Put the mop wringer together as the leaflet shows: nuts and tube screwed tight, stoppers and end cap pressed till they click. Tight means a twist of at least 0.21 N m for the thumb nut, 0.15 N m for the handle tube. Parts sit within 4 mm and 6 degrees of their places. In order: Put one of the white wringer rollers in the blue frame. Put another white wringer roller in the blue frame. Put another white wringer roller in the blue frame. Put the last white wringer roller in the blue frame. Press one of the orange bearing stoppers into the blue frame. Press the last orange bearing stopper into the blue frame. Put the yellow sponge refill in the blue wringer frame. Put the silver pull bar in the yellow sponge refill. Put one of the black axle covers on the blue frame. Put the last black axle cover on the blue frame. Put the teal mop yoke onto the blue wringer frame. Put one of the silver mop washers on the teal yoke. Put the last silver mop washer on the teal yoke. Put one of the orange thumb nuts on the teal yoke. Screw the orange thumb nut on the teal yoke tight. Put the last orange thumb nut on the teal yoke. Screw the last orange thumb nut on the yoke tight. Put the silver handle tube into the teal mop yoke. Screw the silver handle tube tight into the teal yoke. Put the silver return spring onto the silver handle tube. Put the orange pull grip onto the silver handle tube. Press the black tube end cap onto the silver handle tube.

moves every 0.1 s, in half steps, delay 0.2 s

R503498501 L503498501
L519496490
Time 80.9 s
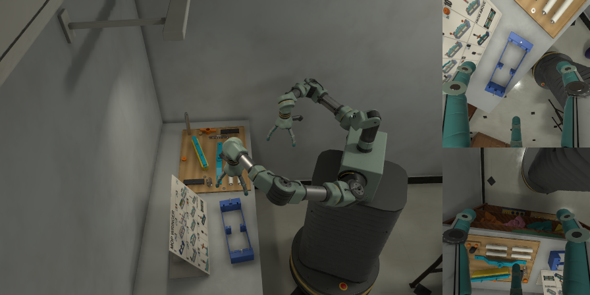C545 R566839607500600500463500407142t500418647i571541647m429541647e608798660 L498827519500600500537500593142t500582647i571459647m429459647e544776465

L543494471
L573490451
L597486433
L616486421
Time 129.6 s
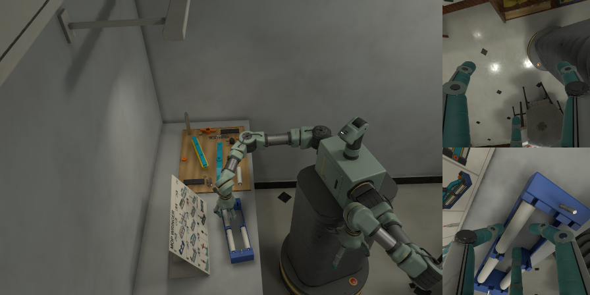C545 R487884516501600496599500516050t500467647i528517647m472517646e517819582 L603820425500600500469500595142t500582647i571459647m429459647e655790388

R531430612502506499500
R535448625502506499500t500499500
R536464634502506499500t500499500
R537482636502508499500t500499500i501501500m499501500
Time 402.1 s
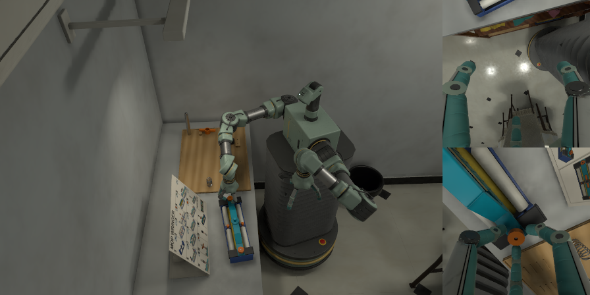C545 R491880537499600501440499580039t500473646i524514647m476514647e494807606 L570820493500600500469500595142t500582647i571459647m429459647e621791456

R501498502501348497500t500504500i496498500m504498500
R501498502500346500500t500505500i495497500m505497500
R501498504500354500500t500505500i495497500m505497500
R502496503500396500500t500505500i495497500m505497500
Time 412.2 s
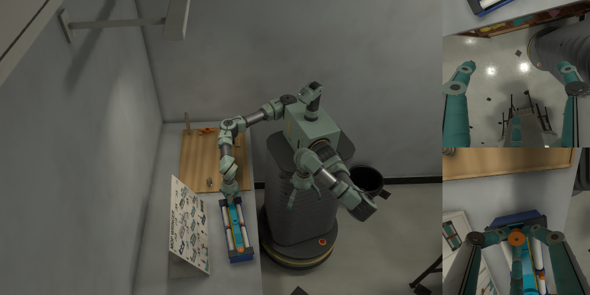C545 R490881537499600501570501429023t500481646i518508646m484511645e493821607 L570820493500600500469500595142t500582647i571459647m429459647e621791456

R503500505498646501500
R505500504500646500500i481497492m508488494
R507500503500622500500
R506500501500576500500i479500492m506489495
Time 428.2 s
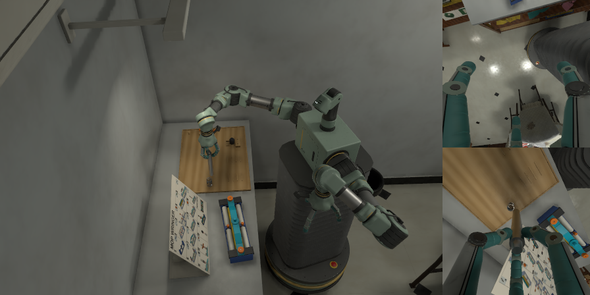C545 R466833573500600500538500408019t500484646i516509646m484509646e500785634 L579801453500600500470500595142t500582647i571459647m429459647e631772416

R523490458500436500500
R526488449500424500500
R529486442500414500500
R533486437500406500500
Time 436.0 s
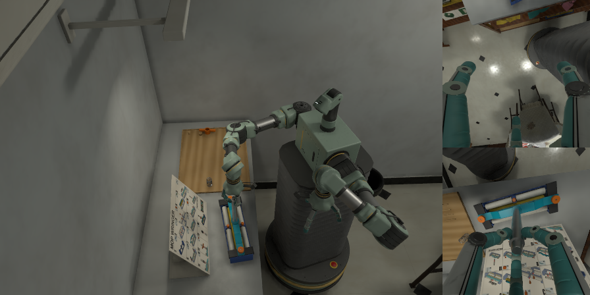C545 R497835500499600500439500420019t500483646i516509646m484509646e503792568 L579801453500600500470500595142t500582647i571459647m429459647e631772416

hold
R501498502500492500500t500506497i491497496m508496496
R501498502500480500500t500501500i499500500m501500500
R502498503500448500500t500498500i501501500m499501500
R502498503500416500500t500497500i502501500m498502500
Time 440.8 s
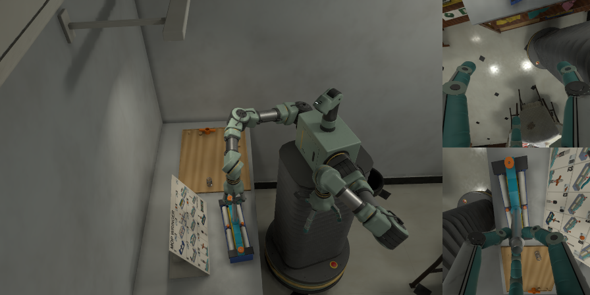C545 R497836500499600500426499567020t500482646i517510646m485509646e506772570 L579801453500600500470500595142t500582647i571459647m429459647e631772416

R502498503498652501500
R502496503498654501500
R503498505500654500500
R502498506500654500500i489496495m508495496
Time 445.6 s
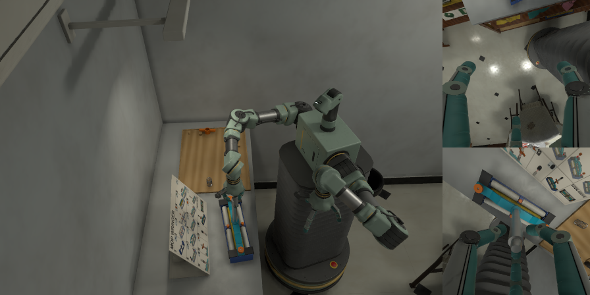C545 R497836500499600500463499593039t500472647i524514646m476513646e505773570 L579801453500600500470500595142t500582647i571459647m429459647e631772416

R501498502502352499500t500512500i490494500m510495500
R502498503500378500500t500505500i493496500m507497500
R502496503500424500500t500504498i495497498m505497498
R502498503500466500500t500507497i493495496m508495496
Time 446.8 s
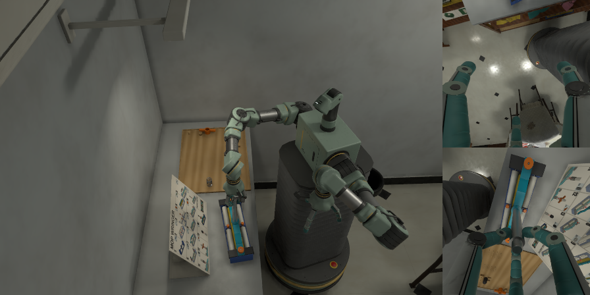C545 R497836500499600501403499523021t500483646i517510646m485509646e506772570 L579801453500600500470500595142t500582647i571459647m429459647e631772416

R502498503498646501500t500507497i490495495m508495496
R502498503498646501500i489495495
R501498504498646501500
R501498504498648501500
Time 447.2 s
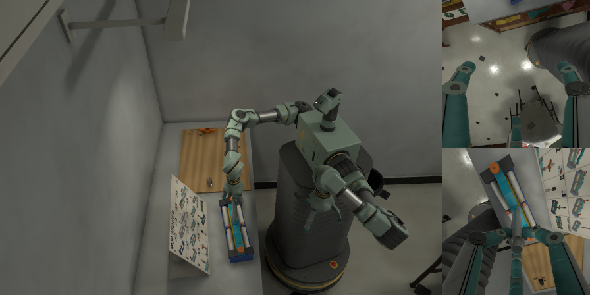C545 R497836500499600501441499581020t500482646i517510646m485509646e506773570 L579801453500600500470500595142t500582647i571459647m429459647e631772416

R501498504498648501500i489496495
R501498504498648501500e497524495
R502498506500648500500
R502498506500648500500
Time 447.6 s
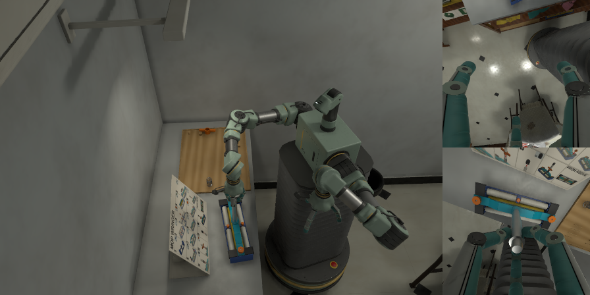C545 R497836499499600500523500597020t500482646i517510646m485509646e505775570 L579801452500600500470500595142t500582647i571459647m429459647e631772416

R503498505500648500500
R503498505498648501500
R503498505498648501500
R503498505498648501500e497528495
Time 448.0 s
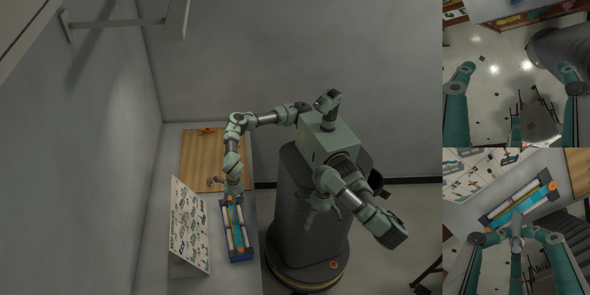C545 R497836499499600501593500536020t500482646i516510646m485508646e504779570 L579801452500600500470500595142t500582647i571459647m429459647e631772416

R503498505500648500500
R503498505500648500500
R503500505500648500500
R503498505498646501500
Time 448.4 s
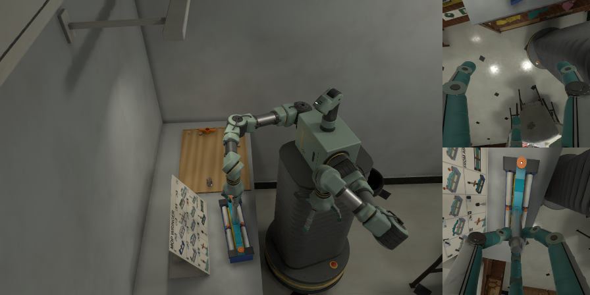C545 R497836500499600500593501463020t500482646i516510646m484508646e503782570 L579801453500600500470500595142t500582647i571459647m429459647e631772416

R503498505498646501500
R505498504497646499500
R505498504499648498500m510495496e502536492
R504498502499640498500
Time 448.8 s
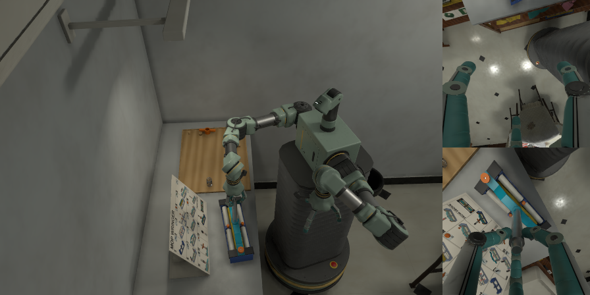C545 R496836500499600501522501402020t500483646i516511646m484509646e503787569 L579801453500600500470500595142t500582647i571459647m429459647e631772416

R504498502500600500500
R504498502500554500500
hold
hold
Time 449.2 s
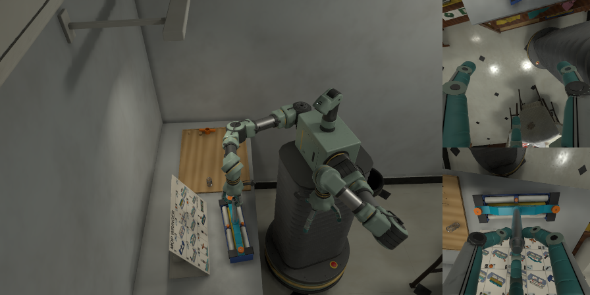C545 R496837500500600500455500410020t500483646i516511646m484509646e503791569 L579801453500600500470500595142t500582647i571459647m429459647e631772416

hold
hold
R502498503500492500500t500504499i495497498m505498498
R502496503500478500500t500501500i499500500m501500500
R502496503500446500500t500498500i501501500m499501500
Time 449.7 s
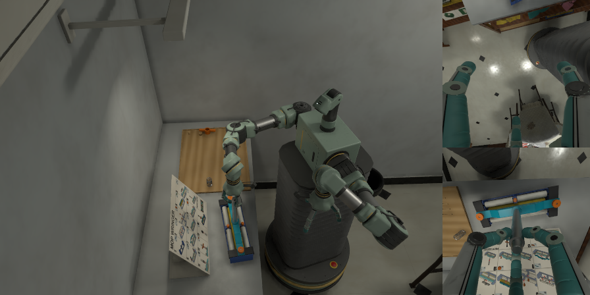C545 R497837500500600500448500415020t500483646i516511646m484509646e503792568 L579801453500600500470500595142t500582647i571459647m429459647e631772416

R502496503500414500500t500497500i503501500m498501500
R502498503500384500500t500496500i504501500m498502500
R502498503500368500500t500493500i506502500m494504500
R502496503500360500500t500493500
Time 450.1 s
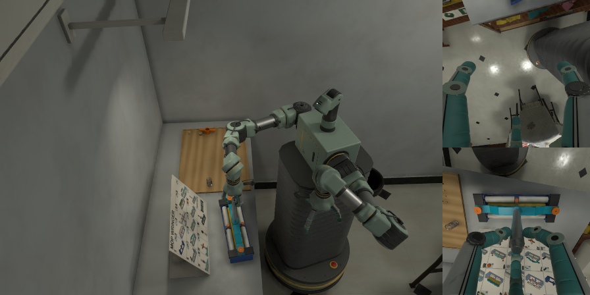C545 R497836500500600501479500402025t500480646i517512646m481510647e503789569 L579801453500600500470500595142t500582647i571459647m429459647e631772416

R501496502500356500500i504501500
R501496502500356500500
R499498503500354500500e503482498
R501498504500356500500
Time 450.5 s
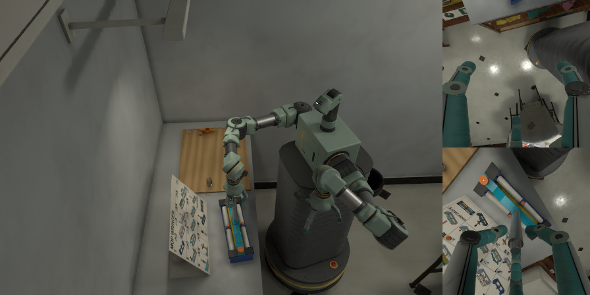C545 R497836500499600501548501412037t500473646i522514646m476513647e503785570 L579801453500600500470500595142t500582647i571459647m429459647e631772416

R501498504502356499500
R502498503502356499500
R502496503500354500500
R502496503500354500500
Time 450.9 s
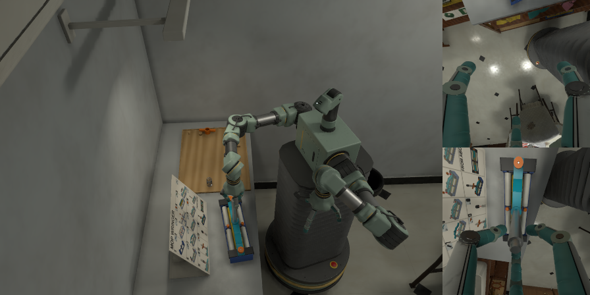C545 R497837500500600501599501488039t500473646i524514646m476514647e504781570 L579801453500600500470500595142t500582647i571459647m429459647e631772416

R502496503500354500500
R502496503500356500500
R502498503500356500500e504490495
R502498503502356499500
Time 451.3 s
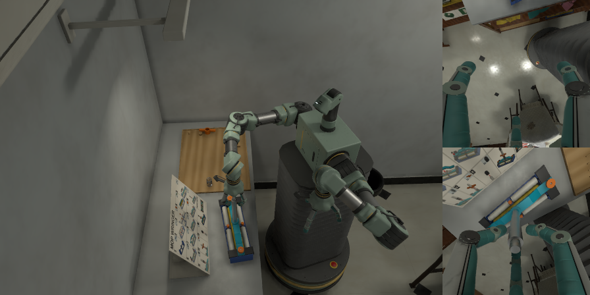C545 R497836500499600500574500567039t500473646i524514646m476514647e505777570 L579801453500600500470500595142t500582647i571459647m429459647e631772416

R502498503502356499500
R501496502500356500500
R502498503500354500500t500504500i497498500m504498499
R502496503500354500500t500511500i490494500m510494499
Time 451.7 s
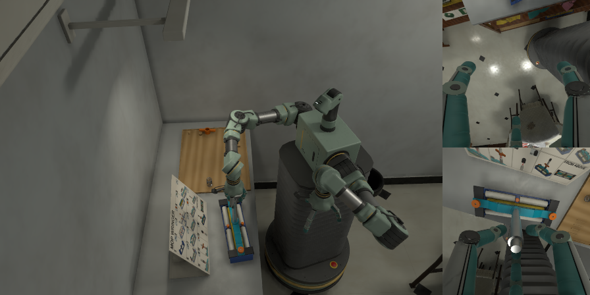C545 R497836500499600501510499600039t500473646i524514646m476514647e505775570 L579801453500600500470500595142t500582647i571459647m429459647e631772416

R502496503500362500500t500502499i497498499m505498498
R502496503500402500500t500502500i499499500m501499500
R502498503t500504500i501500500m503498500
R502498503500482500500t500503501i501501501m502499501
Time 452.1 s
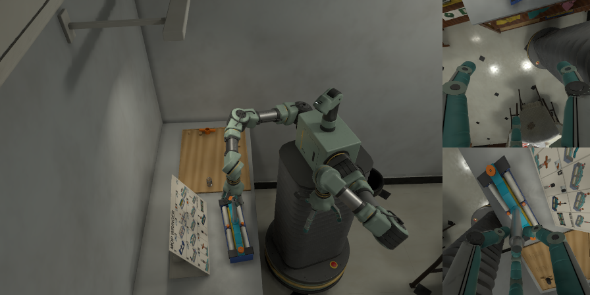C545 R497836500499600500426499567026t500479646i518511646m482510645e506772570 L579801453500600500470500595142t500582647i571459647m429459647e631772416

Rt500504500m503498500
Rt500501500i499499500m501500500
Rt500504498i494496498m504498498
R499498503500526500500i495497498
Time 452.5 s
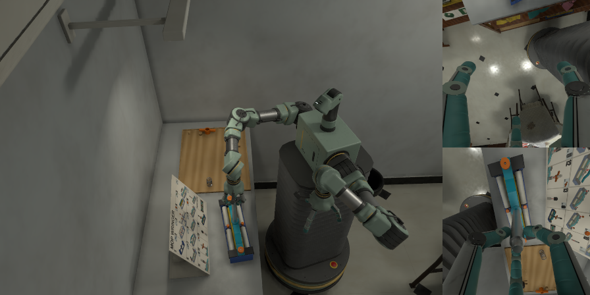C545 R497836500499600500417499556024t500482647i520512647m484509646e506772570 L579801453500600500470500595142t500582647i571459647m429459647e631772416

R499500503500572500500i495497498e498518497
R502500503500616500500t500504498i495498498m505497498
R502500503498640501500t500505498i494497497m506496497
R501498504498648501500t500506498i493497497
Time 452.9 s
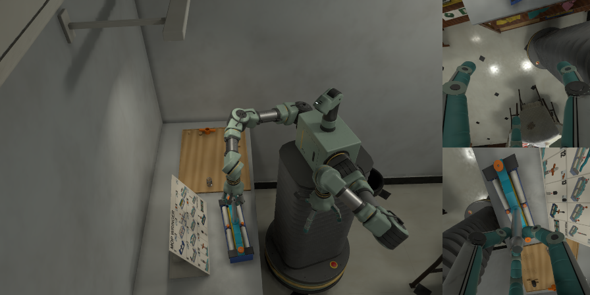C545 R497837500499600501440499580021t500482646i518510646m485509646e506774570 L579801453500600500470500595142t500582647i571459647m429459647e631772416

R501498504498650501500t500507497i492497496m506496496
R501498504498650501500t500508497i491496496m508495496
R501500504500650500500t500508496
R502498506500652500500e497524495
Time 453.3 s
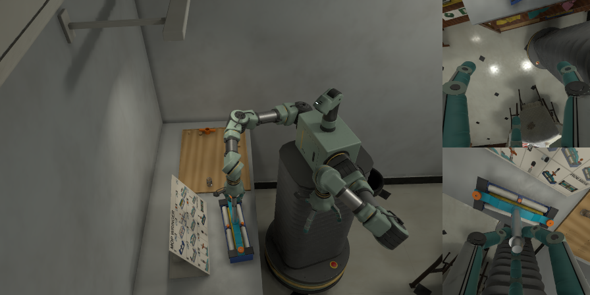C545 R497837499499600500522500598020t500482646i517509646m485508645e505776570 L579801452500600500470500595142t500582647i571459647m429459647e631772416

R502498506500652500500
R502500506498652501500
R502500506498650501500
R503498505500650500500
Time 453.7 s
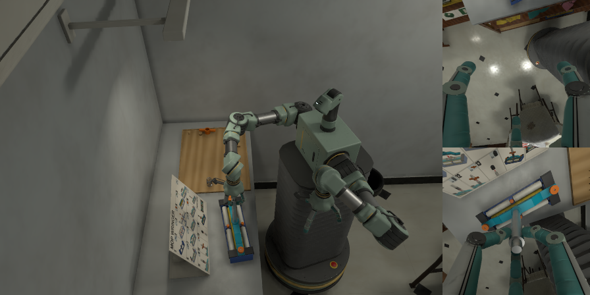C545 R497837499499600500589500545020t500482646i517509646m485508645e504779570 L579801452500600500470500595142t500582647i571459647m429459647e631772416

R504500507500650500500
R504500507500652500500
R503500505500652500500e498534494
R503500505500652500500
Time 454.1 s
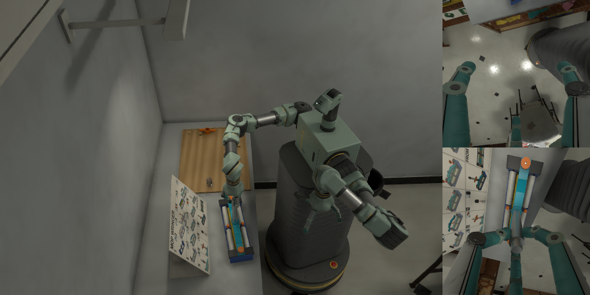C545 R496837499499600500596501471020t500482646i517510645m485508645e503781570 L579801453500600500470500595142t500582647i571459647m429459647e631772416

R503500505500650500500
R505500504498650501500m507492496
R505500504498650501500i490500497m506489496
R505500504498624501500i491502497m504487495
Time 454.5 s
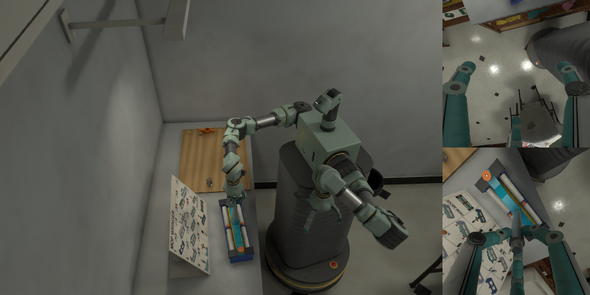C545 R496837500499600501538501408020t500483646i518506645m487512645e503786570 L579801453500600500470500595142t500582647i571459647m429459647e631772416

R502498503500578500500i491504498m504485496
Ri492504498m503483495
R501498504500512500500
hold
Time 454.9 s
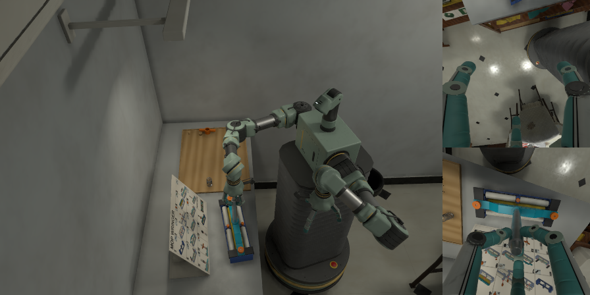C545 R497837500499600501474500404020t500483646i516508645m486513646e503790569 L579801452500600500470500595142t500582647i571459647m429459647e631772416

hold
R502498503500506500500t500510496i491499497m507482493
R502498503500514500500t500515493i483495492m513478488
R502498503500528500500t500517492i481494490m515477486
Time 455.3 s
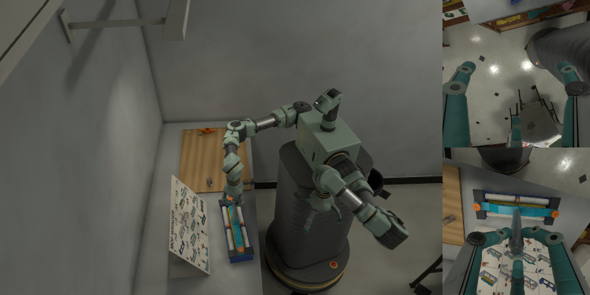C545 R497837500499600501472500404020t500483646i516509645m486512646e503790569 L579801453500600500470500595142t500582647i571459647m429459647e631772416

R502498503500538500500m517480486
R502498503500546500500
R502498503498544501500m517479486
R502498503498532501500
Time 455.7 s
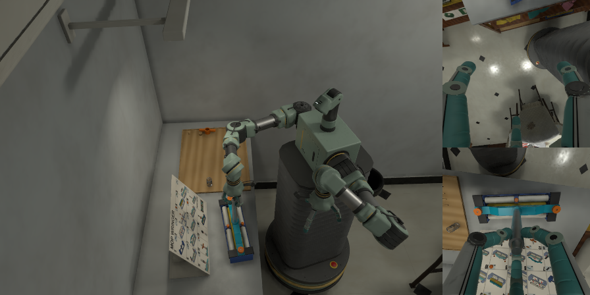C545 R497837500499600501455501411019t500483646i516508645m485510645e503791569 L579801453500600500470500595142t500582647i571459647m429459647e631772416

hold
R502498503500508500500
Rt500517491i480497490m516478485
hold
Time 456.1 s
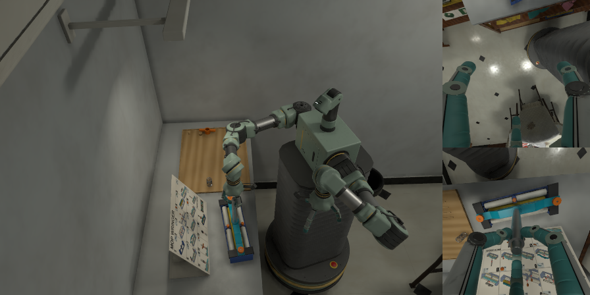C545 R497837500499600501443500418019t500483646i516508645m485510645e503792569 L579801453500600500470500595142t500582647i571459647m429459647e631772416

hold
R502498503500508500500t500518490i479496489m518477483e503514491
R502498503500516500500t500519490m519476483e504524495
R502498503500524500500
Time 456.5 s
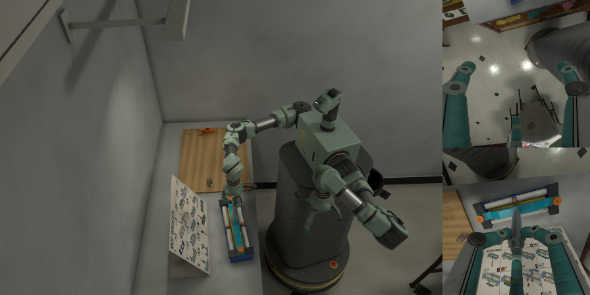C545 R497837500499600501443500418019t500483646i516508645m485510645e503792568 L579801453500600500470500595142t500582647i571459647m429459647e631772416

R502498503500524500500i478497489m518476483
R502498503498518501500
Rt500518490m517474482
R504498502
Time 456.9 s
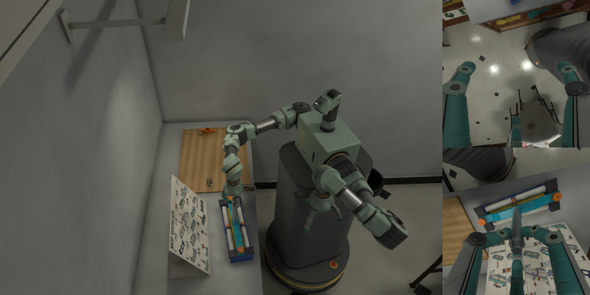C545 R496837500500600501433500425019t500484645i517508645m485508645e503796568 L579801453500600500470500595142t500582647i571459647m429459647e630772416

R504498502500504500500t500518490i476498489m519478483
Rt500516491i475495487m520491487
Rt500510495i482487489m518506495
hold
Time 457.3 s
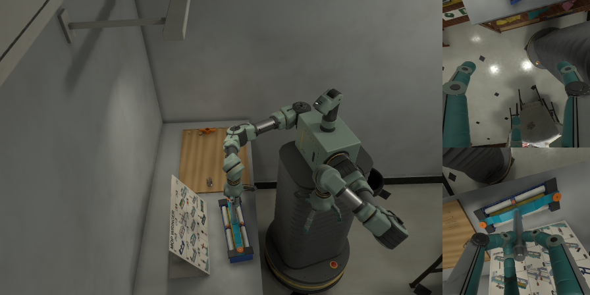C545 R497837499500600501432500427009t500493641i509514643m489490638e503797567 L580801452500600500470500595142t500582647i571459647m429459647e631772416

Rt500504498i492493495m509500497
Rt500499500i499500500m500498499
Rt500498500i501501500m499499499
Rt500497499i502501499m498501499
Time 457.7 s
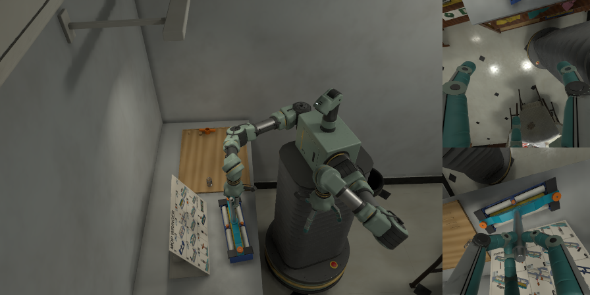C545 R497837500500600500431500427011t500492642i510514644m487490639e503797567 L579801453500600500470500595142t500582647i571459647m429459647e630772416

Rt500497499i502502499m498502499
Rt500490502i508503501m492508503
Rt500479504i519507502m483515506
Rt500468504i529510501m474528507
Rt500473502i519506501m479523505
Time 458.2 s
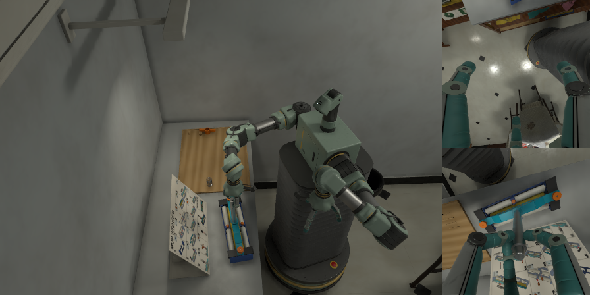C545 R497838500500600501431500427023t500484643i516516645m482494639e503797568 L579801453500600500470500595142t500582647i571459647m429459647e630772416

Rt500486501i509502500m490516502
Rt500497501i501499501m498507501
hold
R502496503500484500500
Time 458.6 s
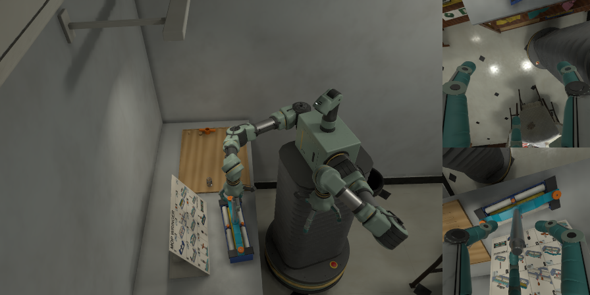C545 R497838500499600501431500427072t500455646i538523646m461518646e503797567 L579801453500600500470500595142t500582647i571459647m429459647e630772416

R502498503500456500500m501501500
R501498502500422500500e501490494
R501498502500394500500
R502496503500388500500
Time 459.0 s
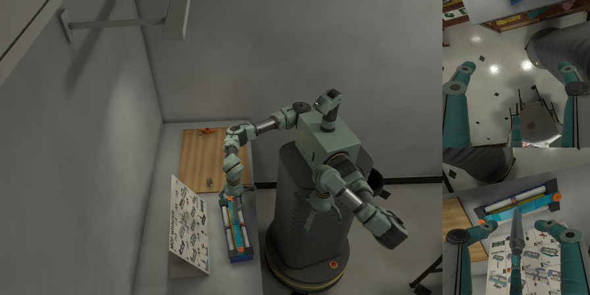C545 R497838500499600501442500418072t500456647i538522647m462522646e503796568 L579801453500600500470500595142t500582647i571459647m429459647e630772416

R501498504500400500500
R502498503500426500500
hold
hold
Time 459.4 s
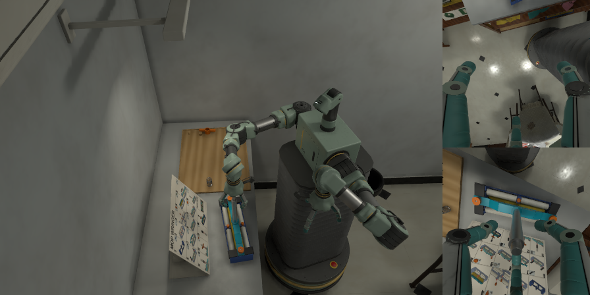C545 R497838500499600500494500400072t500456647i538522647m462522646e503793568 L579801453500600500470500595142t500582647i571459647m429459647e631772416

R502496503500496500500
hold
hold
hold
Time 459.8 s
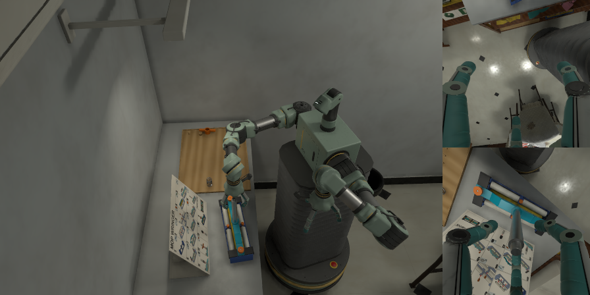C545 R497837500499600500512501401072t500456647i538522647m462522646e503792569 L579801453500600500470500595142t500582647i571459647m429459647e631772416

Rt500505500i496498500m503498501
R501498502t500512500i489494500m510494501
Rt500512500i489494500m510494500
R501498502t500511500i490494500m511494500
Rt500505499i495497499m505497499
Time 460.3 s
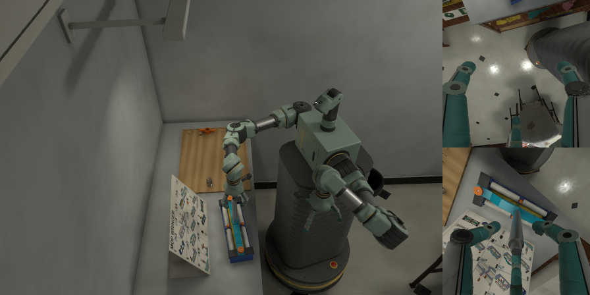C545 R497837500499600500512501401058t500464647i532519647m467519647e503792569 L579801453500600500470500595142t500582647i571459647m429459647e631772416

Rt500503500i497498500
Rt500503499i496497499m504498499
Rt500508498i491494497m509495497
Rt500506500i494497500m505497500
